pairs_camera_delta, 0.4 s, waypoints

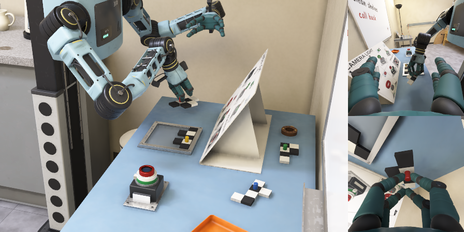R 40 -76 1668, 37 72 59, -47 -40 79, 6, tips 19 -8 130, 19 15 131, -19 4 131, -19 -6 130. L 121 -329 1737, -25 52 -82, -96 -3 27, 112, tips 19 66 131, 19 -66 131, -19 -66 131, -19 66 131. Base. Camera 1568, 1 -90 -44

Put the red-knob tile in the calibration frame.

R: position x=-22 y=+24 z=-43 rotation rx=-0.3 ry=+30.6 rz=+15.3 grip=-6 thumb thumb_x=+0 thumb_y=+17 thumb_z=-9 index index_x=+0 index_y=-27 index_z=-15 middle middle_x=+0 middle_y=-26 middle_z=-17 ring ring_x=+0 ring_y=+25 ring_z=-16 | L: position x=+0 y=+0 z=+0 rotation rx=+0.1 ry=+0.0 rz=-0.1
